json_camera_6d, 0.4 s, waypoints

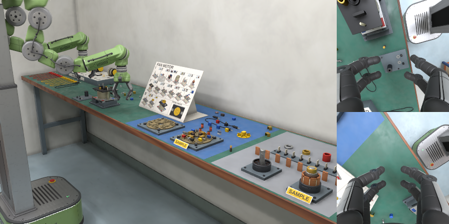R -260 -86 2035, 1 95 30, -100 1 -1, 34, tips 19 -25 147, 18 25 147, -18 25 147, -18 -25 147. L -547 -224 2332, 2 95 30, -93 13 -35, 62, tips 18 45 146, 18 -33 134, -18 -33 134, -18 33 135. Base. Camera 641, -2 -95 -30
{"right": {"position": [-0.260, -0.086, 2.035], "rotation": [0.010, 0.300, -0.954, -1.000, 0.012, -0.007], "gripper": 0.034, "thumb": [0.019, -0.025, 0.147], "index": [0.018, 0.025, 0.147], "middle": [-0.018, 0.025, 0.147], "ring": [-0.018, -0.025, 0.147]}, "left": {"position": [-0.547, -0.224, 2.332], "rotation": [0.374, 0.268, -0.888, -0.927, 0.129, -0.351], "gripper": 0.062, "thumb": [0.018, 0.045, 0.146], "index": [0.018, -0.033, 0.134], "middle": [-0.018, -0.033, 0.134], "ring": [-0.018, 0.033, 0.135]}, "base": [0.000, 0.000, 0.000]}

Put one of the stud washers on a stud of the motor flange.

{"right": {"position": [-0.260, -0.086, 2.034], "rotation": [0.010, 0.300, -0.954, -1.000, 0.012, -0.006], "gripper": 0.034, "thumb": [0.019, -0.025, 0.147], "index": [0.018, 0.025, 0.147], "middle": [-0.018, 0.025, 0.147], "ring": [-0.018, -0.025, 0.147]}, "left": {"position": [-0.598, -0.195, 2.379], "rotation": [0.830, 0.154, -0.535, -0.557, 0.260, -0.789], "gripper": 0.036, "thumb": [0.018, 0.028, 0.131], "index": [0.018, -0.023, 0.130], "middle": [-0.018, -0.022, 0.130], "ring": [-0.018, 0.024, 0.130]}, "base": [0.000, 0.000, 0.000]}
